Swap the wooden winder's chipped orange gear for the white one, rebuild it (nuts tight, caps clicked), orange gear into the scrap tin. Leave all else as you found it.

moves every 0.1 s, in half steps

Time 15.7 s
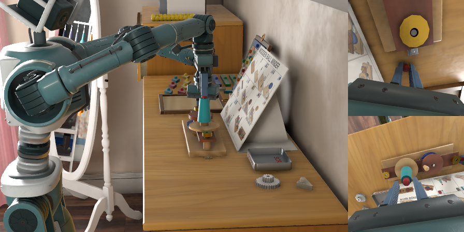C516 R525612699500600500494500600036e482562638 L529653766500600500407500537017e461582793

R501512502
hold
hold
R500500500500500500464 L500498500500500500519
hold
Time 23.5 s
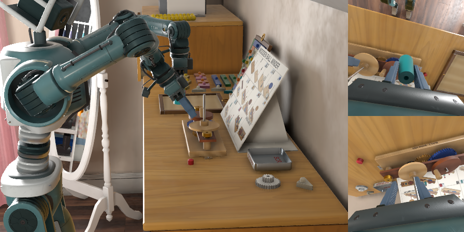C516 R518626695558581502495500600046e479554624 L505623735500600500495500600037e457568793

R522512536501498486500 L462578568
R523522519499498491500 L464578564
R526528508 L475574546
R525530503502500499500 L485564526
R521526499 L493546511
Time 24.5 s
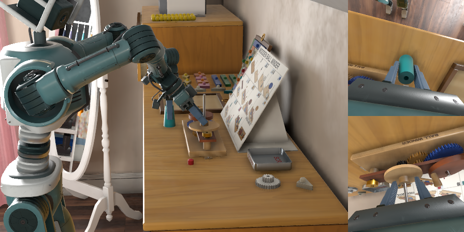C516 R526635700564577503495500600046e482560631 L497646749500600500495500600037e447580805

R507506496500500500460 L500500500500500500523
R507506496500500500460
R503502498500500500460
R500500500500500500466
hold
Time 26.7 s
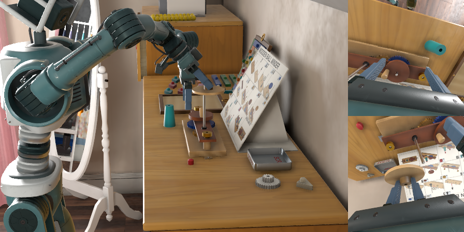C516 R530604683565576504494500600027e473548611 L514629728499600500495500600104e465572785

R511564415498502501500 L553516479
R511566418 L546514488e521504466
R511568423 L530518496
R509570424 L514522501
R510576428 L506524501
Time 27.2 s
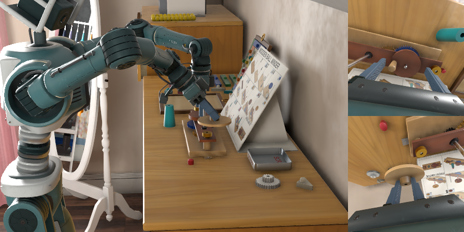C516 R533620663564576503495500600027e472558593 L524634724500600500495500600104e470574777

R510580433 L502524499
R508584441 L500514500
R506586452501498502500e500560462 L500504500
R502578468e505560474
R502560485e507538493
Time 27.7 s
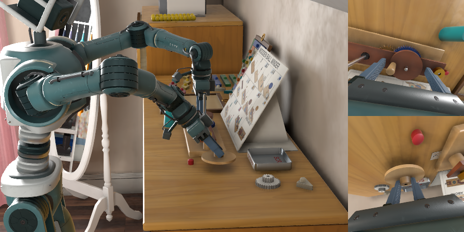C516 R536644647564577504495500600027e472572582 L525637724500600500495500600104e471576777

R501540497e508522502
R498526501
R499512498
hold
hold
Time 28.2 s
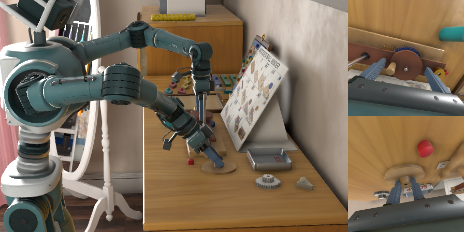C516 R536650646564576504495499600027e473576582 L525637724500600500495500600104e471576777

R499502498 L500504500
R499500498498500501519 L502506499500500500460
L502506499500500500460
L500502500500500500460
R501498502 L500500500500500500460
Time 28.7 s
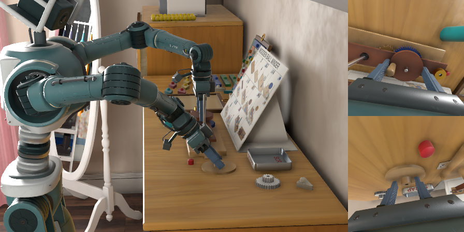C516 R536650646564577503495500600046e473576582 L525638724500600500495500600083e471576777

L500500500500500500460
L500500500500500500490
L500500500500500500490
L500500500500500500490
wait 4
R487484498 L500480500
R473468498500504500500 L500460500
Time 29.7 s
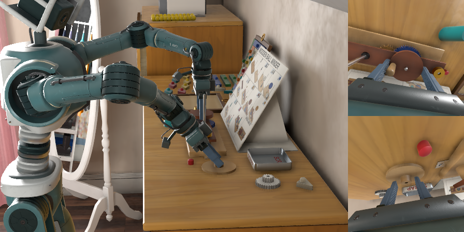C516 R534648646564577503495500600046e472575582 L525636724500600500495500600083e471576777

R467460499500526504500 L499446498
R469460500501552509500 L494446499
R478464506503572512500e532468567 L481460500
R481468512507588515500e538470585 L461478498
R482472516509594515500 L434502496
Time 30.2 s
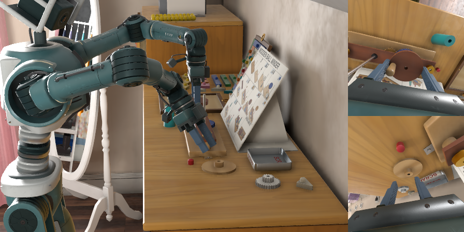C516 R527638647547583472552499585046e477568594 L519626724500600500495500600083e468570779

R484476519513594513500 L415522491
R488482522514594510500 L411544489e476506538
R489484523515594509500 L417558490e481508530
R490486525518592506500 L430572494
R491486527519592500500 L447580495
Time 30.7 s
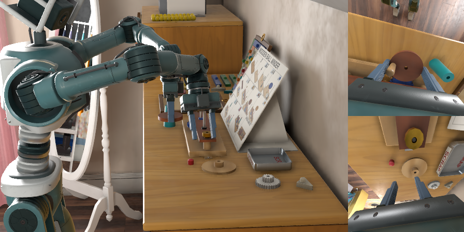C516 R524633654506592461599500513046e484569610 L497641722500600500495500600083e463572788

R493488530518594498500 L467576497
R497488533518592496500 L486562499
R499490533518592491500e503502508 L496544500
R499490533516592488500e498494501 L499526498
R503490536515592486500 L500512500
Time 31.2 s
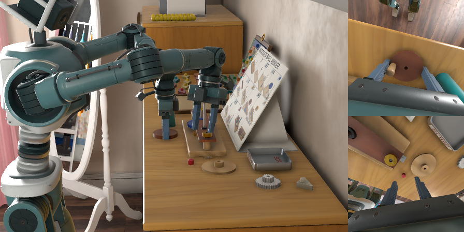C516 R523630663484597482573499432046e485571614 L494653721500600500495500600083e464579788

R506492536514592484500
R509494537510594482500
R510496539507594481500
R513502539505594481500
R514510538500590481500
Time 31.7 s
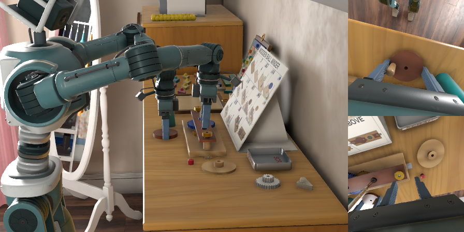C516 R525629673493600500494500400046e484569613 L494653721500600500495500600083e464579788

R512528528498576485500e499488517
R508542516499556487500
R504542507500530493500
R501536502499510498500
R500522500
